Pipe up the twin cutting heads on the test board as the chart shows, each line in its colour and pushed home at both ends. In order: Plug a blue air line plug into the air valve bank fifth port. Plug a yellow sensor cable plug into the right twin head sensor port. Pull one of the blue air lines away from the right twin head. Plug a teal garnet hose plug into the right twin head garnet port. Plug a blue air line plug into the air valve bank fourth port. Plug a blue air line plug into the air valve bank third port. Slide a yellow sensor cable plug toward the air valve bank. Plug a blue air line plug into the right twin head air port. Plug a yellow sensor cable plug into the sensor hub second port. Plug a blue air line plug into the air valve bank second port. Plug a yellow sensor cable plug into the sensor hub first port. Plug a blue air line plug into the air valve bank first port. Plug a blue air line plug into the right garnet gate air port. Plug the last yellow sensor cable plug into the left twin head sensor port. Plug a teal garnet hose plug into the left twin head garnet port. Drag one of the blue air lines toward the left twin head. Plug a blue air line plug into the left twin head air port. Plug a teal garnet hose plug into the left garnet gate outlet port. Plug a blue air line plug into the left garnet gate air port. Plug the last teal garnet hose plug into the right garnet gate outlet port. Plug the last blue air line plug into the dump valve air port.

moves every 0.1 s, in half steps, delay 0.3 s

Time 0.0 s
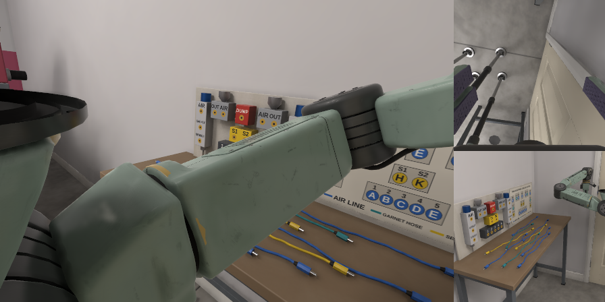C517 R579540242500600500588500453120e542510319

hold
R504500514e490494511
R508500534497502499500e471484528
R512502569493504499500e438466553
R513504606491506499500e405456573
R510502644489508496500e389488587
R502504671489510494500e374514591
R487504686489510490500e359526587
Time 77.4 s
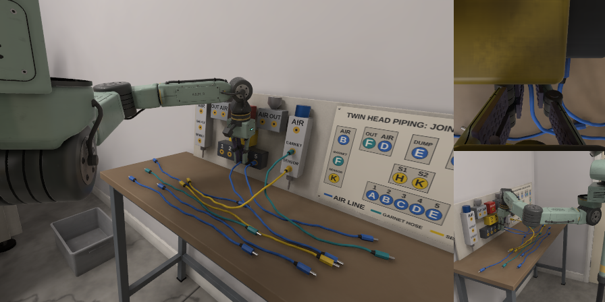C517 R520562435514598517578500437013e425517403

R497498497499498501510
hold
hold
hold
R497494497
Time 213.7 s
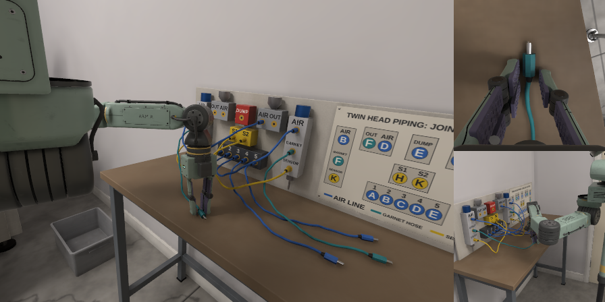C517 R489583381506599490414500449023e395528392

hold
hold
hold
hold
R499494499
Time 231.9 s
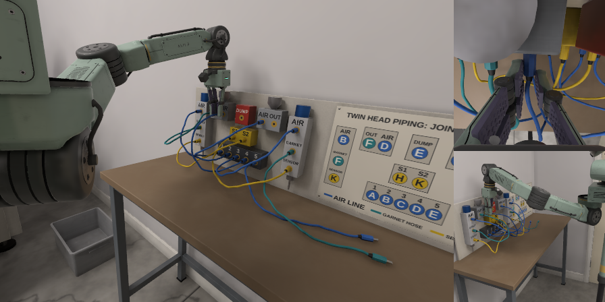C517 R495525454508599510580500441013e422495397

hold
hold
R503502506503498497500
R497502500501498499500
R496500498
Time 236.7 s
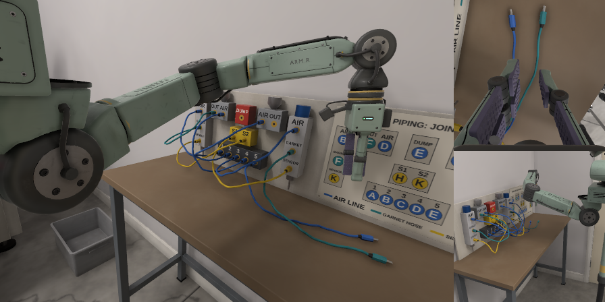C517 R579542360511599495465499406023e487500388

R528578477e522538491
R512558489499500499500e510528499
R503536497
R500516500
hold
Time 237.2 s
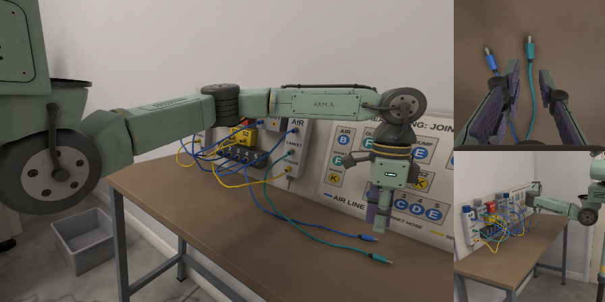C517 R590565349510599494451499413023e499512384

hold
hold
R499516501501496499500
R499534501501492499500
R497546500500492500500
R499546499500492500500
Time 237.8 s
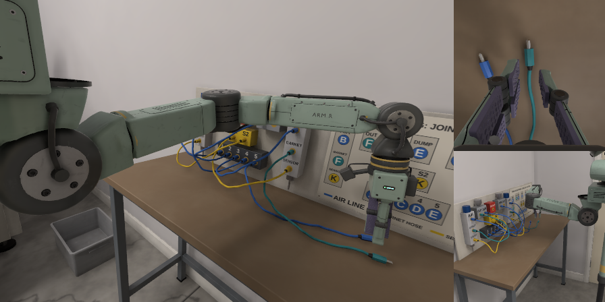C517 R591570349510599494451500413023e499515384

R499538499500494500500
R500530500e499506501
R501520501e500502500
R500512500
hold
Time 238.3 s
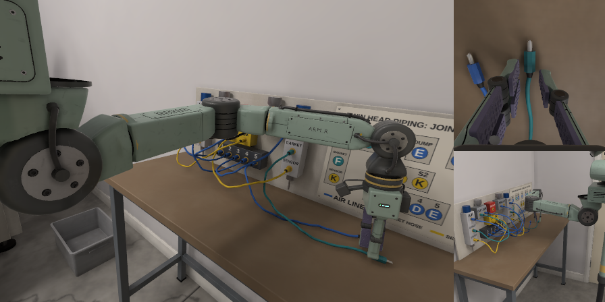C517 R590580349511599495457500410023e499520385

hold
R500504500500500500476
hold
hold
hold
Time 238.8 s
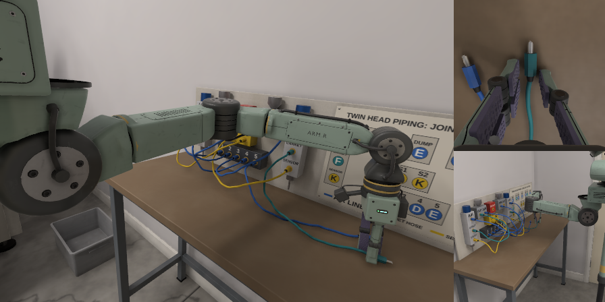C517 R590583349511599495457501410024e499520385

hold
hold
R500502497
hold
R500500497
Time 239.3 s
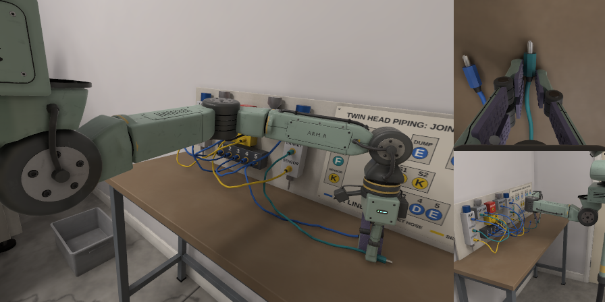C517 R590583349511599495457501410014e499520385

R500488500
R500470500
R496440504
R487416506499498501500e489460502
R468400513499490501500e470444511
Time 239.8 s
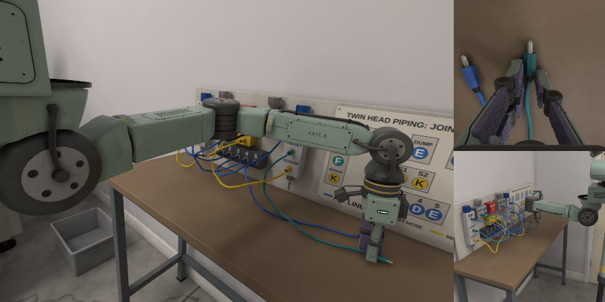C517 R590581349511599495457500410013e499519385

R451394520500478500500e457438518
R436394528500468500500e441438524
R430400534499464501500e437442522
R425408539500458503500e428444522
R423420543500456503500e425448519
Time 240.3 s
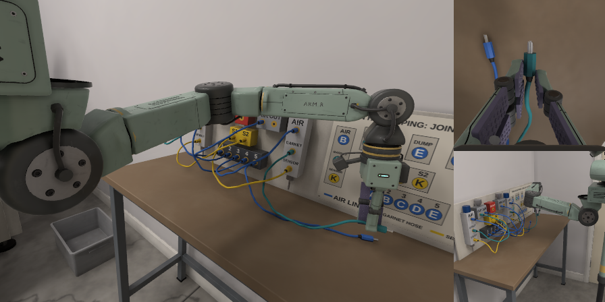C517 R583559352513599496467501406013e490506389

R418426550499452501500e418450517
R417434554499450501500e421474520
R418440558500450503500e427492521
R416444563501450501500
R415450564501450501500
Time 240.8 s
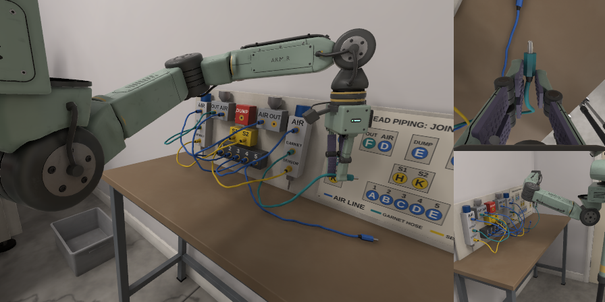C517 R566539362513599500500500400013e474495393

R412452567499450501500
R413454571499450501500e412474499
R414456575499452501500e413472493
R416456580501456501500e420476489
R425460584501460501500e434484490
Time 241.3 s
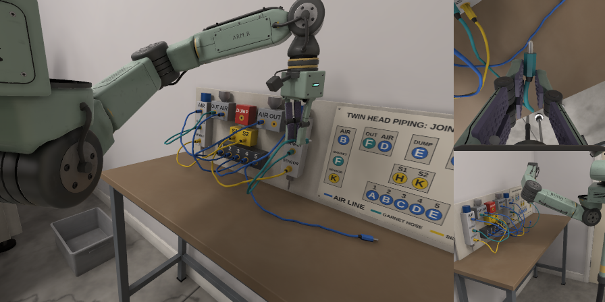C517 R542523379512599506546499411013e449490397

R459470597501464501500e468490494
R495490599499472501500e506498500
R522526580500484503500e525512507
R530552557503494500500e522524512
R525556531
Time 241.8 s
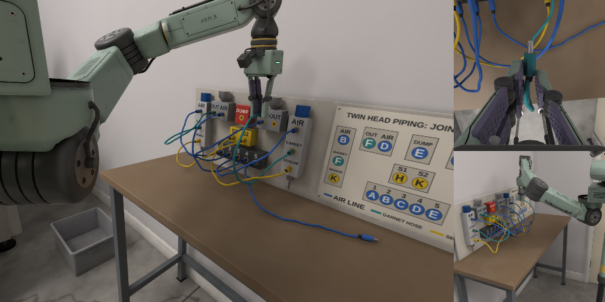C517 R525514398510599509573499432013e435487395

R515542513501500499500
R507526505
hold
hold
hold
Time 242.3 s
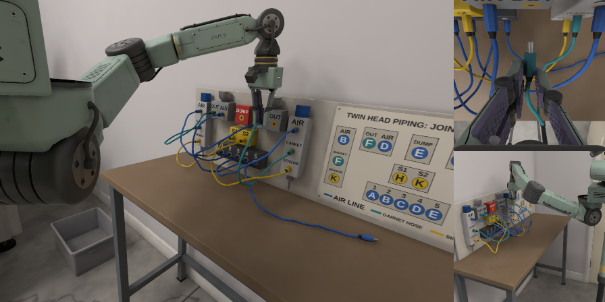C517 R530523411508599510578500437013e440491397

hold
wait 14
R509500510500496500500
R517500519501492499500
R524500527503490500500
R523500525504492499500
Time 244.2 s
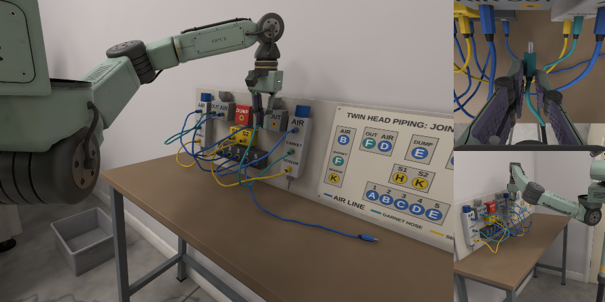C517 R531525412508599510578500438013e440492398

R519498521
R513500515501498499500
R509500510e509496498
R507500507e506494497
hold
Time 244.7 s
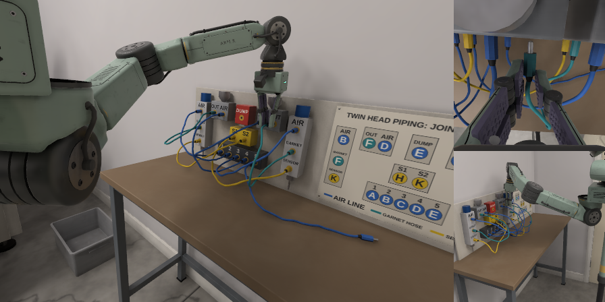C517 R536524417508599512582500442013e445492398

hold
hold
R504500507
R508500512503500497500
R511500515
R511500515503500497500
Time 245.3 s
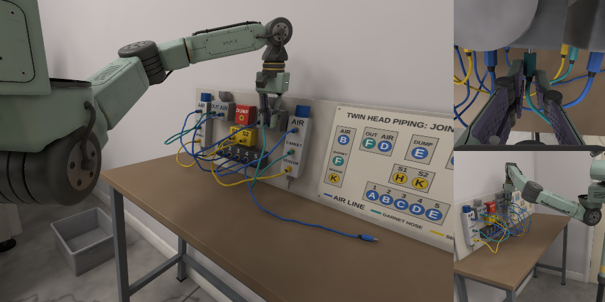C517 R537525418508599511582500443013e447492398

R512502516
R512502516504500496500
R508502512
R508502512
hold
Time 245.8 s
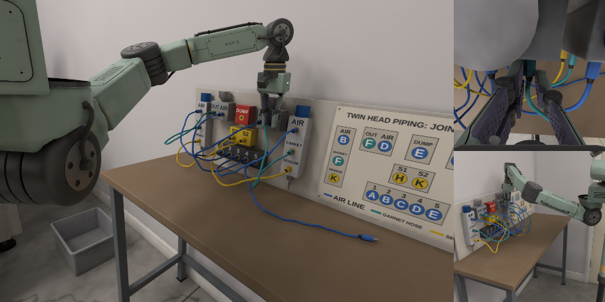C517 R538525420508599512582500442013e449492398

hold
R504500504503498497500
R499500499501498499500
R497500497
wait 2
R497498500499500501510
hold
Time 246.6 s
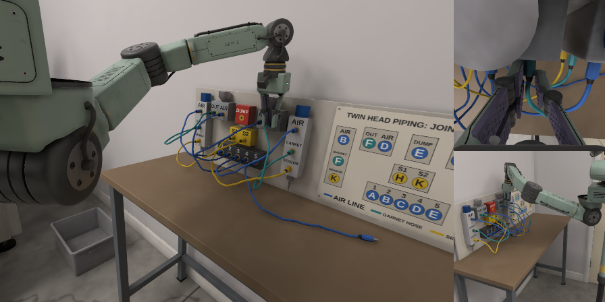C517 R538525420509599512582500443013e448492398

hold
hold
R500498497
R496488493
R489474485
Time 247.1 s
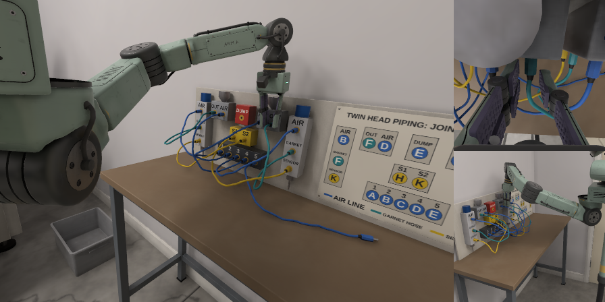C517 R538525420508599512582500443023e448492398

R473464468e472476490
R463460447e461472487
R478474428e474478489
R507490415500504500500e500486492
R548504413499516501500e538492495
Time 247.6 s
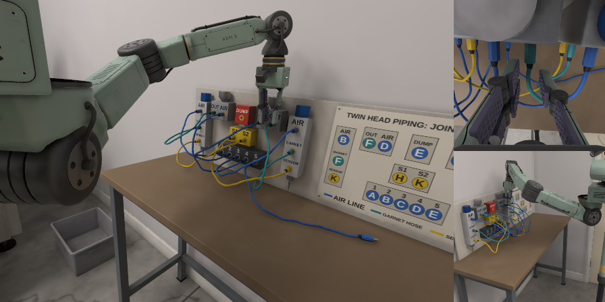C517 R535520417509599512582500443023e446490397

R577512419499530501500e570500496
R594518422499540501500e588508496
R594520425499544501500e588514493
R591524428499548501500e588518490
R590530432499550499500e583524490
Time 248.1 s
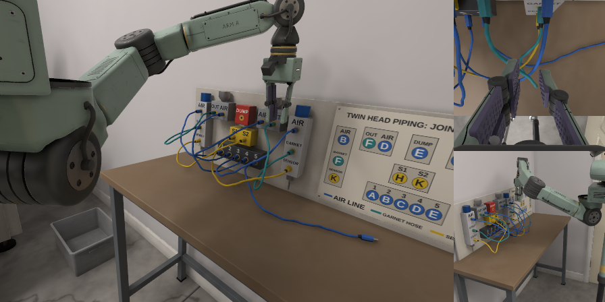C517 R541518397510599511575500434023e449486395

R589540438499554499500e581532488
R586550443500554500500e581536485
R583562452500554500500e576542485
R577572460500552500500e569548486
R571584468500552500500e560556489
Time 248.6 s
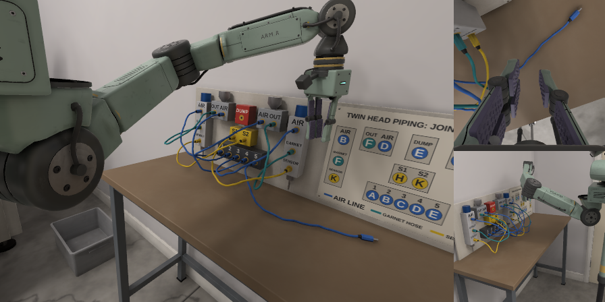C517 R564525379512599505542500409023e472491392

R566592475499548499500e554556488
R562600482499544499500e549558488
R560604483501540499500e547558484
R549598488501528499500e539554486
R534590490501516499500e529546490
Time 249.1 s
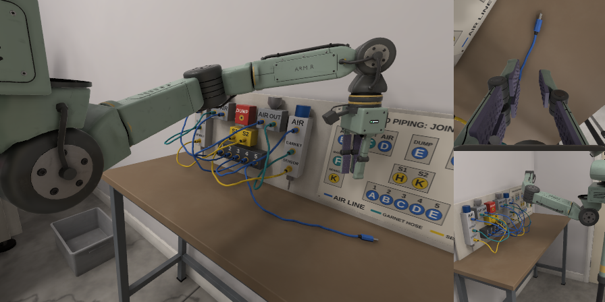C517 R585546368512599499492500400023e493507387

R519570497
R507548499
R500522503
hold
hold
